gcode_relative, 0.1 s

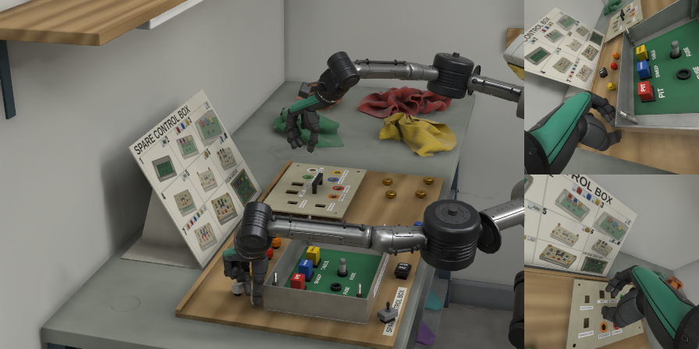R 661 -38 186, 0 -1 -100, 88 -47 1, 26, tips 15 26 124, 24 68 125, 6 67 125, -10 40 66, -21 39 60. L 637 404 45, 0 1 -100, -50 87 1, 23, tips 15 -28 125, 24 -66 126, 6 -66 125, -10 -40 66, -21 -39 60. Base. Camera 162 1782 898, 29 -88 -38, -95 -31 -2

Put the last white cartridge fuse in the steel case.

T1 G91 G1 X0.0 Y0.0 Z0.0 A0.0 B0.0 C0.0 S25.8
T2 G91 G1 X0.0 Y0.0 Z0.0 A0.0 B0.0 C0.0 S12.8
T2 M100 (thumb) -0.1 -3.0 0.0
T2 M100 (index) 0.0 2.5 0.0
T2 M100 (middle) 0.0 2.0 0.0
